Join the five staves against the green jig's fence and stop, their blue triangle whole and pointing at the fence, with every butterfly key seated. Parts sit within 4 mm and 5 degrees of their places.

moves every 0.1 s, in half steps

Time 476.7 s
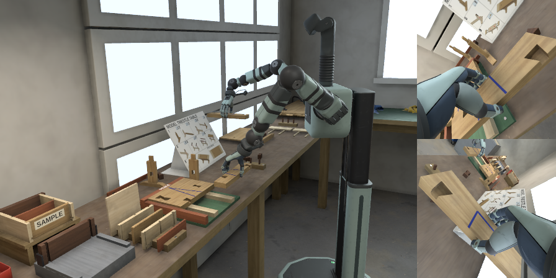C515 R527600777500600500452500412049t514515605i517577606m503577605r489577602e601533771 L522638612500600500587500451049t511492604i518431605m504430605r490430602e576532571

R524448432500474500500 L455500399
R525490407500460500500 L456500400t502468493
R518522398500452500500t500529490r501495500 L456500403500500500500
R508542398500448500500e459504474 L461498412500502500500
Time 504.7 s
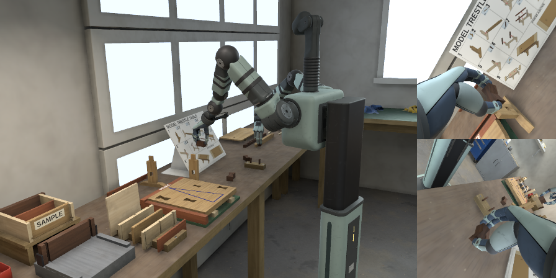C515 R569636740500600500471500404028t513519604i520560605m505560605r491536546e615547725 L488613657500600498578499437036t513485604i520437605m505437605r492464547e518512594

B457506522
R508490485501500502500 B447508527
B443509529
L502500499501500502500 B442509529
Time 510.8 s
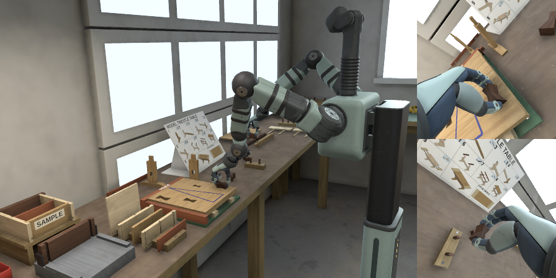C515 R554615701500600500431500573028t514519604i520560605m505560605r491536546e623521673 L509645604504600507587500450036t513485604i520437605m506437605r492464547e530534554

L504502502479500513500
L504502502481500511500
R502498499 L504504502491500505500
L502504499500500500500
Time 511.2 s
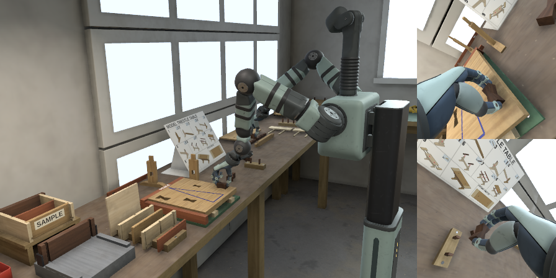C515 R554615701500600500431500573028t514519604i520560605m505560605r491536546e623521673 L510646605498600496586500450036t513485604i520437605m506437605r492464547e533533564

L500502497504500499500
hold
hold
hold
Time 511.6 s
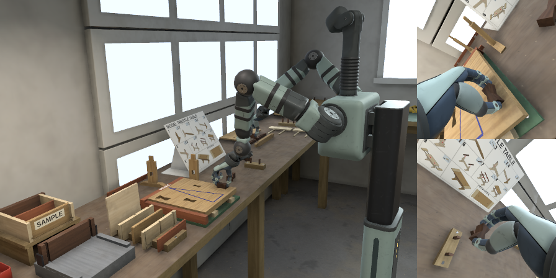C515 R554615701500600500431500573028t514519604i520560605m505560605r491536546e623521673 L510646605499600498587500450036t513485604i520437605m506437605r492464547e533534563

L502506499500500500500
L500512500502500499500t501476494i499512498m499512496
Lt500492499i500504500m500504499
L502500499t501500500i500499500m500499500
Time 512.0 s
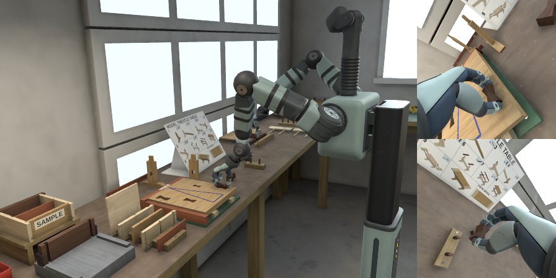C515 R554615701500600500431500573028t514519604i520560605m505560605r491536546e623521673 L510647605499600499587500450037t512486604i520437605m505437605r492464547e532535563

hold
Lt500500499i500499500m500499500
Lt499500500i500499500m500499500
L502494499t500502500i500497500m500497500
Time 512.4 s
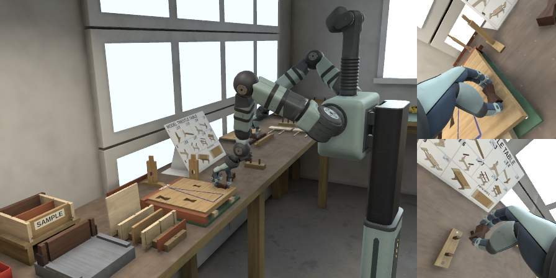C515 R553615701500600500431500573028t514519604i520560605m505560605r491536546e623521673 L510647605499600499587500450040t513488604i520436605m505435605r492464547e532535563

L502476499502500499500t500505500i500494500m500495500r500501502
L504456505502504499500t500503500i500496500m500497500r500501504e509472474
L512448529502520499500t500504500i500495500m500495500r500501504
L518452558500540500500t500505500i500493500m500493500r500501505
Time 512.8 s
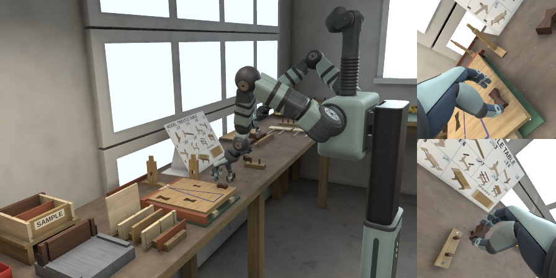C515 R553615701500600500431500573028t514519604i520560605m505560605r491536546e623521673 L510640607500600500583500445049t512492604i520430605m506430605r492465550e534530559

L522472584500556500500t500508500i500491500m500490500r500501504
L524492598500566500500t500507500i500492500r500501504
Rt502529489i497483495 L523504604500570500500i500496500m500496500
L525504605500570500500
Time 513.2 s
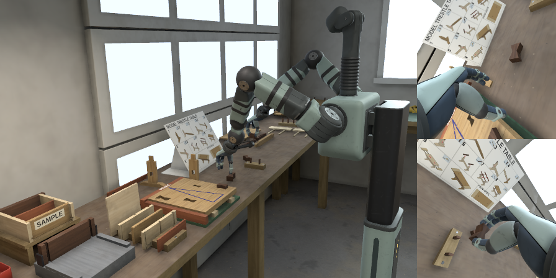C515 R553615701500600500431500573028t513519604i520560605m505560605r491536546e623521673 L515637627500600499550499413066t512500604i520421606m506421605r492466555e534531564

L528504603500568500500
L529502601501570502500
L528510597501568502500
L524518593502562499500
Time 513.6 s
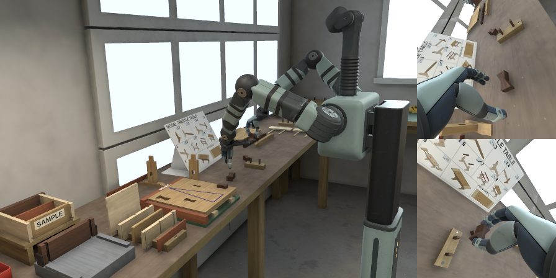C515 R554615701500600500431500573028t513519604i519560605m505559605r491536546e623521673 L520638650499600500501500400067t512500604i520421606m506421605r492466555e535540577

L519524574500550500500
L513524549500534500500
L507514523500518500500
L504502505
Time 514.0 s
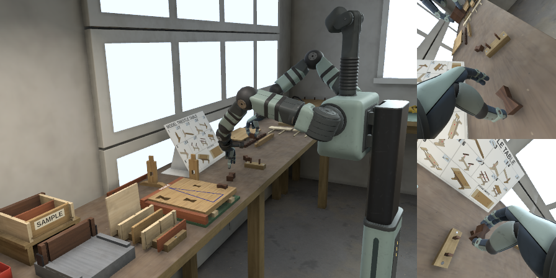C515 R553615701500600500431500573028t513519604i519560605m505559605r491536546e623521673 L522643662500600499473499404067t512500604i520421606m506421605r492466555e536551586

hold
hold
L500518497
L499536496
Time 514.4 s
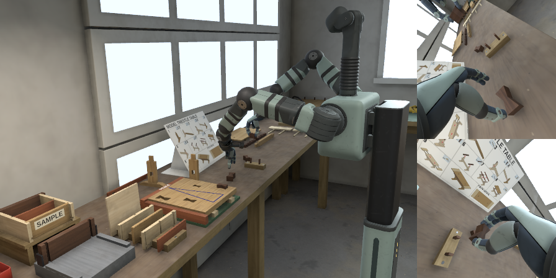C515 R554615701500600500431500573028t513519604i519560605m505559605r491536546e623521673 L523645662500600499473499404067t512500604i520421606m506421605r492466555e536552587

L499546496
L500548497t500497500i500501500m500502500
L502544496t500494500i500504500m500505500
L502532496t500494500
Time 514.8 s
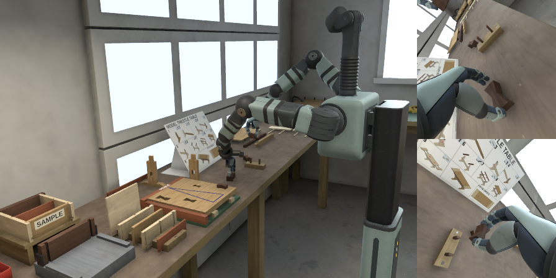C515 R553615701500600500431500573028t513519604i519560605m505559605r491536546e623521673 L522655661500600499473499404063t513498604i520422606m506423605r492466555e535560588

L503518497t500494500i500504500m500505500
Lt500494500i500504500m500505500
Lt500499500i500504500m500502500
Rt501529489i499484495 Li500499500m500500499
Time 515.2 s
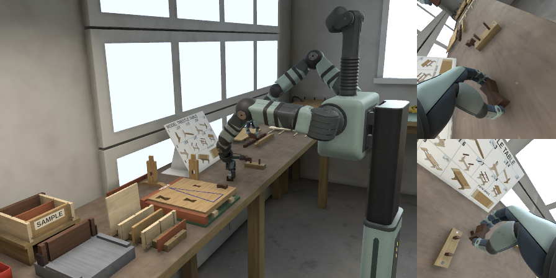C515 R554615701500600500431500573028t513519604i519560605m505559605r491536546e623521673 L522657661500600499473499404055t513494604i520426605m506426606r492466555e535562589

Lt501487500i499504500m500506499r500500499
Lt502474497i499510500m500511498r500500497
Lt502466493i499516499m499516497
Lt502468493i499516499
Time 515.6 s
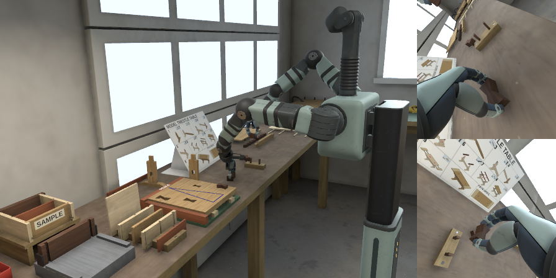C515 R553615701500600500431500573028t512519604i519559605m505560605r491536546e623521673 L522657661500600499473499404052t513491605i520426605m505426605r492466553e535562589

L500494497i499518499m499518497r500500498
L500474497m500518497r500500498
R500500494 L499452496503498500500r500500498
R493504482 L485430489503488500500
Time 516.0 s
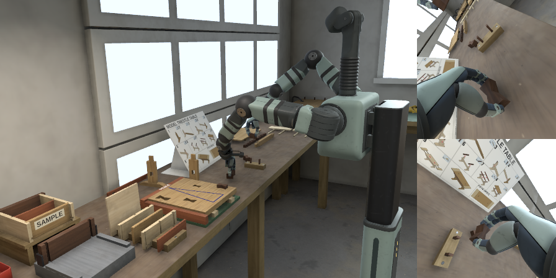C515 R553615701500600500431500573028t512519604i519559605m505560605r491536546e623521673 L522652661500600500474500403052t513492605i520427606m505427605r492466551e535558588

R481510466 L469418479500476500500t502467492i499516498r500500498
R467514449 L453416469499464498500
R458520436 L440420461499456498500e492444454
R453524427 L434422460500452500500m499517497r500499498
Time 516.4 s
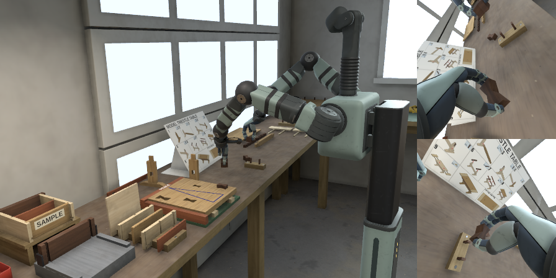C515 R547618692500600500431500573028t512519604i519559605m505560605r491536546e616523668 L513635656500600500498500400052t513492605i520427605m506427605r492466549e534544579

R450526424 L434422460500452500500
R453524427t504530490m500485494 L434424460500450500500
R458522433 L429430458500448500500
R467518446 L425442456500444500500t502468492r499499499
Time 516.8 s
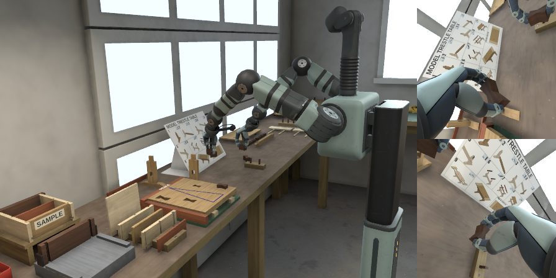C515 R537624676500600500431500573028t512519604i519559605m506560605r491536546e605528658 L497620647501600500535500406052t513491605i520427605m505427605r492465547e536533571

R477514461 L424454455500442500500
R487506479498500501500 L436468463498450501500
L452478472500462503500
L477490486501480502500
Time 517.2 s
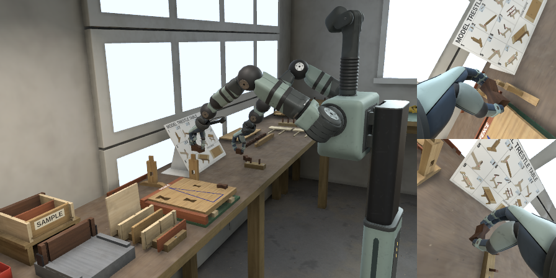C515 R533626670500600500432500573028t512519605i519559605m506559605r491536546e601531655 L483613638500600500567500425052t513491605i520427605m505427605r491464546e537530568

R504498502 L495496497500494500500
hold
hold
Rt504530489i499485496 L504498499
hold
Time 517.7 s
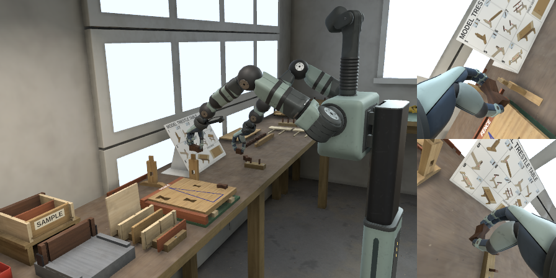C515 R533626671500600500431500573028t512519604i520559605m506559605r491536546e601530655 L482612638500600500569500427052t513491605i520427605m505427605r491464546e537530568

R504498502
hold
R504498502
hold
hold
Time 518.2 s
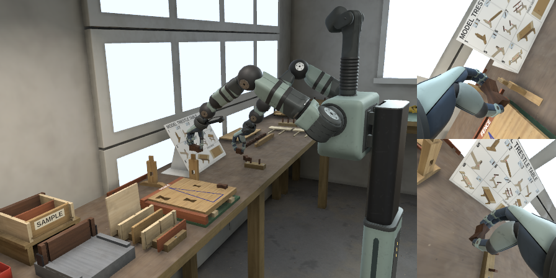C515 R533626671500600500431500573028t512519605i520559605m506559605r491536546e601530655 L482612638500600500568500427052t513491605i520427605m505427605r491464546e537530568

hold
Rt505530489m498485494 B501503504
B504513514
B508527528
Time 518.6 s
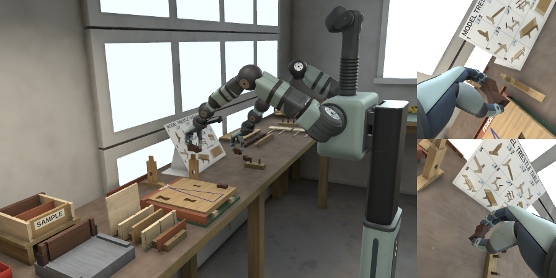C515 R529626667499600499430500571028t514519605i520559605m505559605r491536546e598530653 L479612633500600499570500429052t513491605i520427605m505427605r491464546e535530565

B512540542
B515549552
B516552555
B515551553
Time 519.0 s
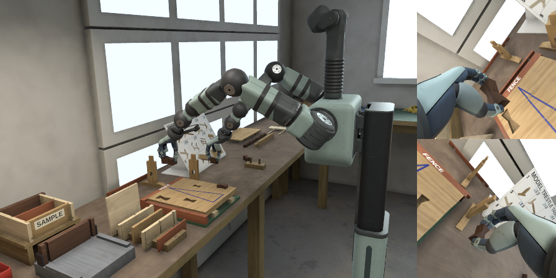C515 R497626634501600500419500559028t514518605i520559605m504559605r491536546e572531634 L452613592501600500581499441052t513491605i520427605m505427605r491464546e521530538

B513545548
B510535538
Rt501530489m500486495 B506522524
B502509510
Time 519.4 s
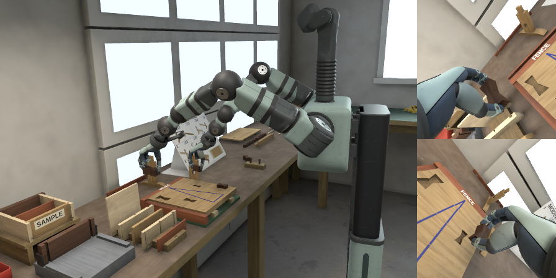C515 R482626610500600500414500551028t514518605i520559605m505559605r491536546e553530616 L442612564500600501586500449052t513491605i520427605m505427605r491464546e514530514

hold
hold
hold
hold
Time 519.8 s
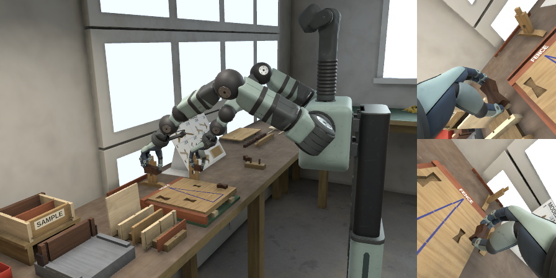C515 R483626613500600499414500551028t513519605i520559605m505559605r491536546e553530616 L443612567500600500586500449052t513491605i520427605m505427605r491464546e514530514

hold
hold
hold
hold
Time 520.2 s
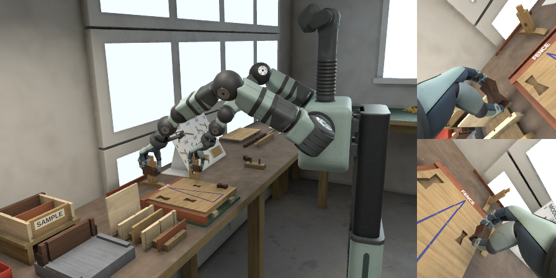C515 R482626611500600500414500551028t513519605i520559605m505559605r491536546e552530615 L442612565500600500586500449052t513491605i520427605m505427605r491464546e514530514

hold
R501522502502498496500
R500544500503498492500
R501552502503498492500
